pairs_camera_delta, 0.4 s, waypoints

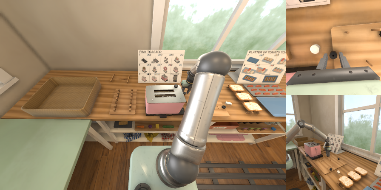R 369 -25 836, 0 64 77, 100 0 0, 38. Base. Camera 1481, 0 -64 -77

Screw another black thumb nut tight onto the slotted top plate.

position x=+0 y=+6 z=+7 rotation rx=+0.1 ry=+0.0 rz=+0.0
